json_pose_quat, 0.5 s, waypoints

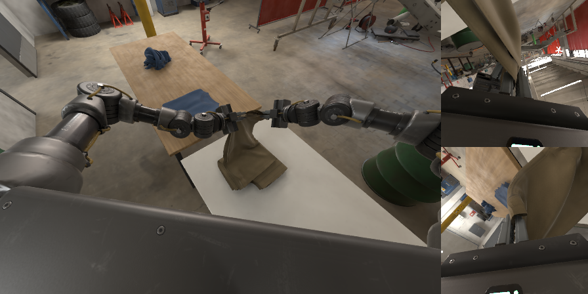R 633 -121 278, 52 57 -63, -75 -4 -66, 5. L 588 -27 305, 65 -70 -31, 72 42 55, 6. Base. Head 8 58. Camera 119 9 778, 53 7 -85, 14 -99 0
{"right": {"position": [0.633, -0.121, 0.278], "rotation": [0.428, -0.718, 0.547, -0.037], "gripper": 0.005}, "left": {"position": [0.588, -0.027, 0.305], "rotation": [0.582, 0.533, 0.611, -0.061], "gripper": 0.006}, "base": [0.000, 0.000, 0.000], "head": [0.138, 1.011]}

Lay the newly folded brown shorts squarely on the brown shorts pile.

{"right": {"position": [0.647, -0.121, 0.284], "rotation": [0.379, -0.807, 0.437, -0.116], "gripper": 0.000}, "left": {"position": [0.587, -0.026, 0.288], "rotation": [0.583, 0.532, 0.611, -0.062], "gripper": 0.005}}
